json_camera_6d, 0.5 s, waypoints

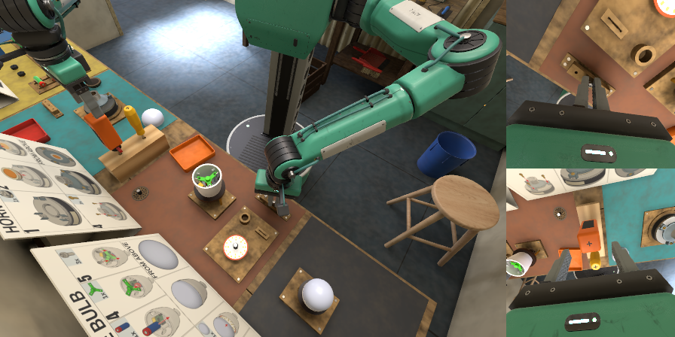R -393 -152 571, -3 56 83, -77 -54 34, 70. L 59 95 683, -3 57 82, -98 -17 8, 8. Base. Camera 657, 3 -56 -83
{"right": {"position": [-0.393, -0.152, 0.571], "rotation": [-0.636, 0.630, -0.446, -0.772, -0.538, 0.339], "gripper": 0.070}, "left": {"position": [0.059, 0.095, 0.683], "rotation": [-0.180, 0.806, -0.564, -0.983, -0.167, 0.076], "gripper": 0.008}, "base": [0.000, 0.000, 0.000]}

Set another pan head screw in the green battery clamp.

{"right": {"position": [-0.393, -0.152, 0.571], "rotation": [-0.636, 0.630, -0.446, -0.772, -0.538, 0.339], "gripper": 0.070}, "left": {"position": [0.051, 0.072, 0.652], "rotation": [-0.206, 0.801, -0.562, -0.978, -0.188, 0.089], "gripper": 0.000}, "base": [0.000, 0.000, 0.000]}
